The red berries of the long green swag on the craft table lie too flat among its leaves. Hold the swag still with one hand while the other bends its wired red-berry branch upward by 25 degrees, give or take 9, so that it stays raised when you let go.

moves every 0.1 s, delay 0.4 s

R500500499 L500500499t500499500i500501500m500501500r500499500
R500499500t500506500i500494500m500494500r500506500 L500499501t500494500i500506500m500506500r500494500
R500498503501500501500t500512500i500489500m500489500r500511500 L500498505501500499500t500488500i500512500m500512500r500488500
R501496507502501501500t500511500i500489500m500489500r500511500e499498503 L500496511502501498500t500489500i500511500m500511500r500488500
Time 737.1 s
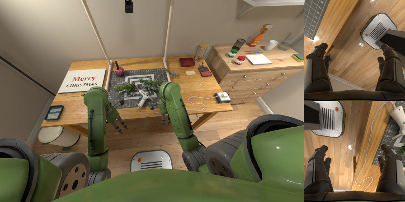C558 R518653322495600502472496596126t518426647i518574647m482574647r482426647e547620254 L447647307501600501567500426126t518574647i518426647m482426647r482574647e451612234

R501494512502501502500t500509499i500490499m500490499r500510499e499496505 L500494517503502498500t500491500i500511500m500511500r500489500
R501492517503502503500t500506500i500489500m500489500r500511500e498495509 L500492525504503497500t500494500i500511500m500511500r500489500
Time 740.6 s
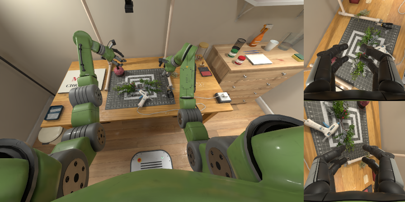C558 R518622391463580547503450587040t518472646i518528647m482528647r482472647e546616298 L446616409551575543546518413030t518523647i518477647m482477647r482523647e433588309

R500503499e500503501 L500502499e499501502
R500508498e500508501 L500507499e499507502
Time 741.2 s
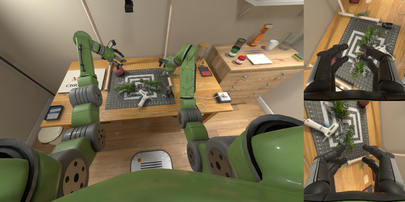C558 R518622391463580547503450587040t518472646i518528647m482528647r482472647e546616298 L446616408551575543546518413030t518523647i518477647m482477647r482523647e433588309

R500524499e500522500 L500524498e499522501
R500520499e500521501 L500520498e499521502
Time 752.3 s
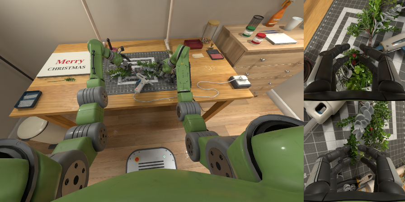C558 R515635399461585536504463593018t518481645i518516645m482524645r482484645e545614306 L455628413551575543546519413019t518518647i518483647m482480647r482520647e437593311

Lt500495500i500506500m500505500
Lt500495500i500505500m500506500
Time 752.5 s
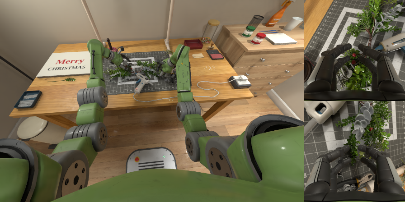C558 R515635399461585536504463593018t518481645i518516645m482524645r482484645e545614306 L455628413551575543546519413013t518515647i518486647m482483647r482520647e437593311

Lt500495500m500506500
Lt500499499i500502499m500502499r500498499
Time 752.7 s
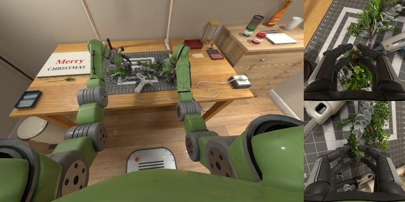C558 R515635399461585536504463593018t518481645i518516645m482524645r482484645e545613306 L455628413551575543546519413006t518512647i518490647m482487647r482520647e437593311

Lt500496498i500508496m500507497r500492498
L502499498501500501500t500497498i500507497m500505497r500494498
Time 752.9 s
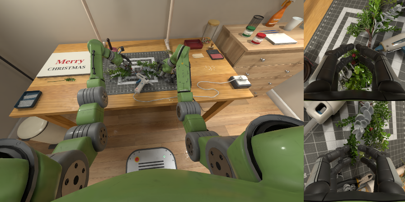C558 R515635399461585536504463593018t518481645i518516645m482524645r482484645e545613306 L455628413551575543546519413001t518509647i518492647m482489647r482520647e437593311

L503498498502500504500
L506497498503501508500
L508496497504500512500
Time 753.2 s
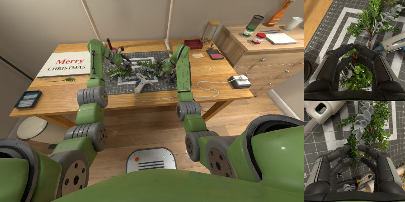C558 R515635399461585536504463593018t518481645i518516645m482524645r482484645e545613306 L455628413551574543546519413000t518507647i518493648m482492648r482520647e437593311

L510495496504500514500r500495499
L510496496505500514500
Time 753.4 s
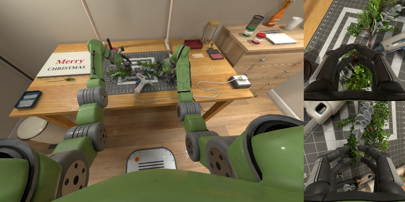C558 R515635399461585536504463593018t518481645i518516645m482524645r482484645e545613306 L455628413551575543546519413000t518507646i518495647m482492647r482519647e437593310

L510496496505500513500t500498499i500505498
L510497496505500513500
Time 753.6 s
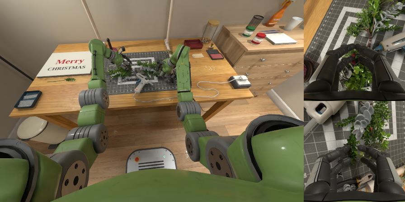C558 R515635399461585536504463593018t518481645i518516645m482524645r482484645e545613306 L456628412547576544544523413000t518507646i518495647m482491647r482518646e439594310

L509498497504500513500
L509498497504500511500
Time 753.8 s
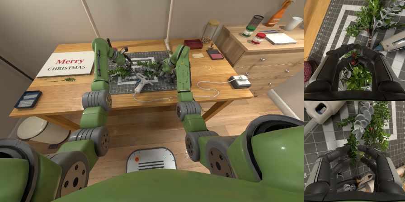C558 R515635399461585536504463593018t518481645i518516645m482524645r482484645e545613306 L457627412541579546542529414000t518507646i518495647m482491647r482518646e442596308

L507499498503500508500
L504500499502500505500
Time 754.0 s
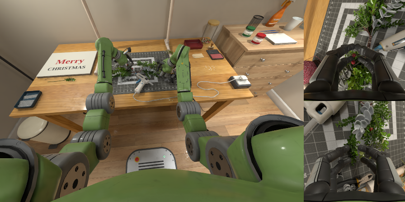C558 R515635399461585536504463593018t518481645i518516645m482524645r482484645e545613306 L459626411531581550538537415000t518507646i518495647m482491647r482518646e445598306

L502500499501500503500
hold
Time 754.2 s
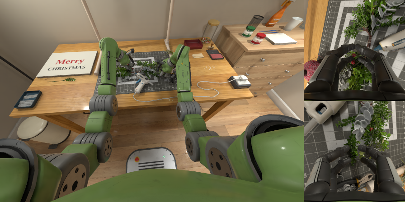C558 R515635399461585536504463593018t518481645i518516645m482524645r482484645e545613306 L460625411525582552535542416000t518508647i518495647m482491647r482518646e448599305

hold
Li500504498
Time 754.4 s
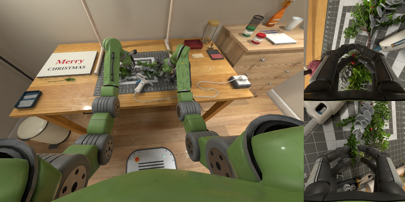C558 R515635399461585536504463593018t518481645i518516645m482524645r482484645e545613306 L462625410518582554531547418000t518508647i518495647m482491647r482517646e450601304

hold
hold
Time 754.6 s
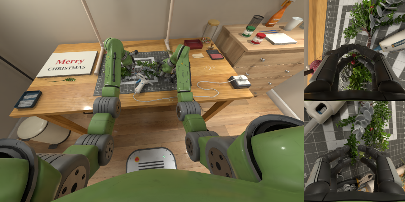C558 R515635399461585536504463593018t518481645i518516645m482524645r482484645e545613306 L463625410516582555530549418000t518508647i518495647m482491647r482517646e451601304

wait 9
Lt500498499
Lt500502499i500499499m500501498r500498499
Lt500510500i500489500m500493500r500502500
Lt500515500i500482500m500487500r500505500
Lt500513501i500483501m500487501r500506501
Lt500507500i500490500m500491500
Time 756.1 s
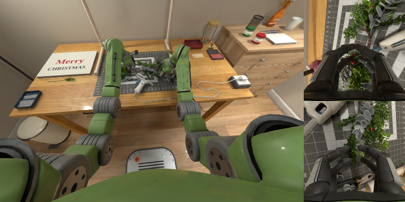C558 R515635399461585536504463593018t518481645i518516645m482524645r482484645e545613306 L463625410516582555530549418000t518508646i518495647m482491647r482517646e451601304

Lm500496500
hold
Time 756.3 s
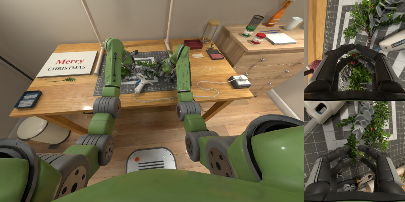C558 R515635399461585536504463593018t518481645i518516645m482524645r482484645e545613306 L463625410516582555530549418002t518511646i518493646m482489646r482517646e451601304

L500500500t500499500
hold
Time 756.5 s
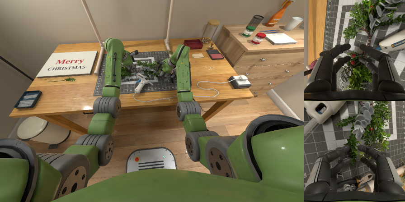C558 R515635399461585536504463593018t518481645i518516645m482524645r482484645e545613306 L463625410516582555530549418021t518520646i518483646m482483647r482520646e451601304

hold
hold
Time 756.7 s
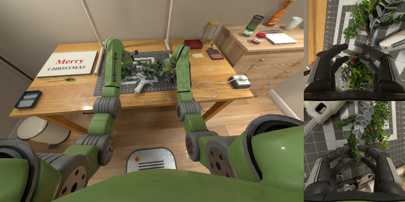C558 R515635399461585536504463593018t518481645i518516645m482524645r482484645e545613306 L463625410516582555530549418031t518523646i518477646m482477647r482523647e451601304

Li500501500
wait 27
R500503498 L499498498t500501500i500499500m500499500r500501500
R500502498t500499500i500502500m500496500r500498500 L499496497t500505500i500495500m500495500r500505500
R500499499t500495501i500506501m500500501r500494501 L498492494
R501496499t500493502i500510502m500503502r500490502 L498489491t500502500i500498500m500498500r500502500
R502494499t500493502i500509502r500491502 L496485488t500505500i500494500m500495500r500506500
R503491498501500500500t500496501m500504501 L495482485t500511500i500489500m500490500r500511500
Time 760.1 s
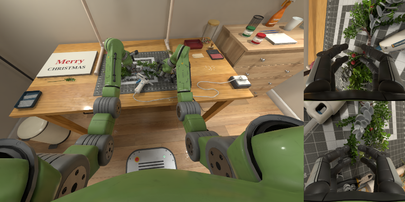C558 R515635399461585535504463593018t518481645i518516645m482524645r482484645e545613306 L462625410516582555530549418030t518523646i518477646m482477647r482523647e451601304

R504484496502500500500t500498500m500502500 L493478482t500515500i500484500m500485500r500516500
R507477494503500500500t500498500i500502500m500502500r500498500 L491477478t500517500i500482500m500482500r500518500
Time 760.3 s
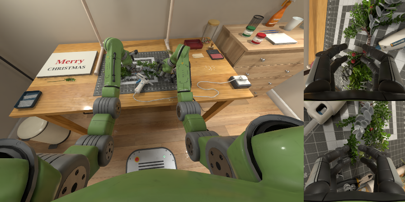C558 R515635398461585535504464593022t518480645i518518645m482523645r482482645e545613306 L462623409516582555530549418037t518527646i518474646m482473647r482526647e451601303

R510472490503500500500t500493500i500507500m500507500r500493500 L488476475t500517500i500482500m500481500r500518500
R512468484504500499500t500488500i500512500m500512500r500488500 L487476472t500518500i500482500m500481500r500518500
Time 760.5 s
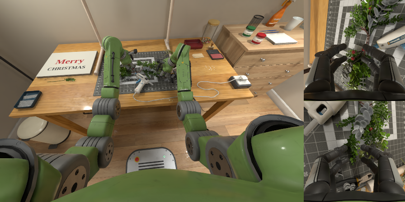C558 R516634398461585534504464593033t518475647i518524646m482525647r482476646e545613306 L461621407516582555530549418039t518528646i518473646m482472647r482528647e451601301

R513468478504500499500t500484500i500516500m500516500r500484500 L486477471t500517500i500482500m500482499r500518499
R513470474504500499500t500483500i500518500m500518500r500482500 L484478470t500517500i500482500m500482499r500518499
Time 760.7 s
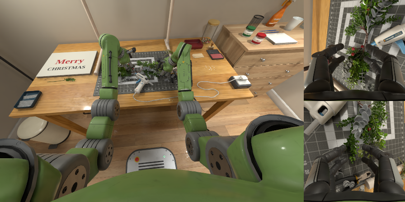C558 R516631398461585536504463593037t518473647i518526647m482527647r482473647e545612306 L460616403516582555530549418057t518537647i518464647m482464647r482536647e450600300

R513474470504500499500t500483500i500519500m500518500r500481500 L484480470i500485499m500485499r500515499
R512478468504500499500t500482500i500519500m500519500r500481500 L484483472t500506501
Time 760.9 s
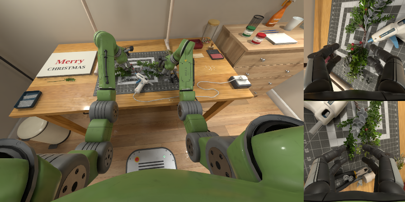C558 R518627397461584537504461592039t518472647i518527647m482528647r482473647e546611305 L458612399516582555530549418074t518545647i518455647m482456647r482545647e449600297

R509484471503500500500t500484499i500518499m500518499r500482499 L486488476t500505500i500496500e493498491
R507489476502500500500t500483499i500518499m500518499r500482499 L488491481e494500495
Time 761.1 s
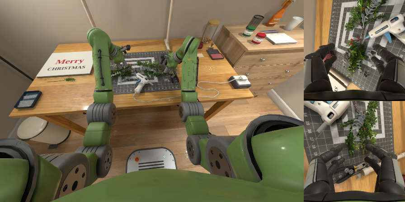C558 R521620393462583540504458591055t518464647i518535647m482535647r482465647e547611303 L456607393516582555530549418097t518557647i518444647m482444647r482556647e448599294

R505494483501500499500t500488500i500513499m500513499r500487499 L492494487t500501499e496499497
R503496489501500499500e500500495 L495496492e498497497
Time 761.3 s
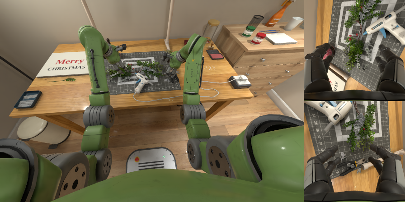C558 R524613386462582544504454589083t518450647i518549647m482549647r482451647e548611300 L452602386516582556530550419124t518570647i518430647m482430646r482570646e446599291

Rt500497500i500502500r500498500 L498499496
R501500498t500499500
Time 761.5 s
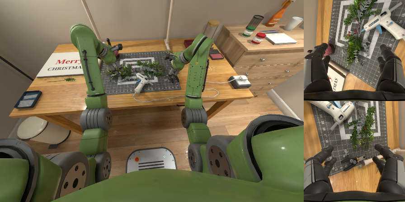C558 R526610381463581546504452588101t518441647i518558647m482558647r482442647e549613296 L449600382516582555530550418126t518572647i518427646m482426646r482574646e445598288

hold
hold
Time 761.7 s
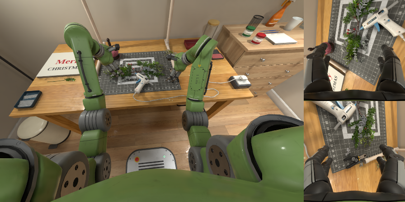C558 R527608377463580547504450587123t518430646i518570647m482570647r482430647e550613293 L447598378516582555530549418126t518575647i518425647m482426646r482574646e444598287

hold
hold
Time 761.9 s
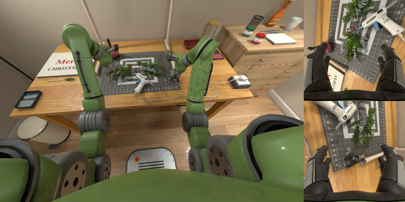C558 R528607375463580548504449586126t518426647i518574646m482574646r482426646e550614293 L446598377516582555530549418126t518574646i518426647m482426646r482574646e444598286

hold
hold
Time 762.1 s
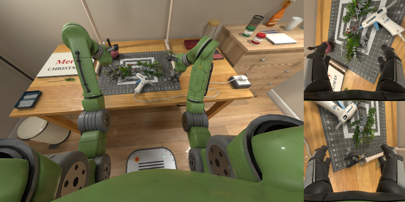C558 R528607375463580548504450586126t518426647i518574646m482574646r482426646e550614292 L446598377516582555530549418126t518574646i518426647m482426646r482574646e444598286

hold
hold
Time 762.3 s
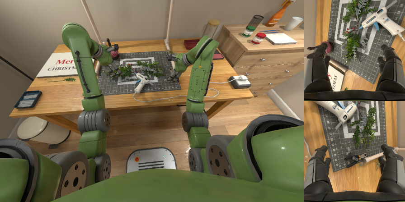C558 R528607375463580548504450586126t518426647i518574646m482574646r482426646e550614292 L446598377516582555530549418126t518574646i518426647m482426646r482574646e444598286

hold
hold
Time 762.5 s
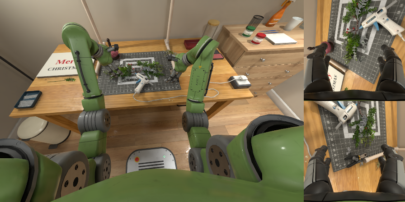C558 R528607375463580548504450586126t518426647i518574646m482574646r482426646e550614293 L446598377516582555530549418126t518574646i518426647m482426646r482574646e444598286

hold
hold
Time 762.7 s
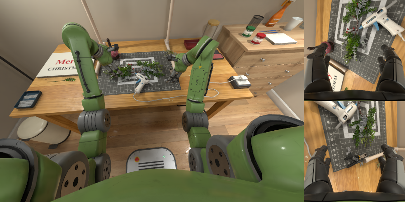C558 R528608375463580548504450586126t518426647i518574646m482574646r482426646e550614292 L446598377516582555530549418126t518574646i518426647m482426646r482574646e444598286

done
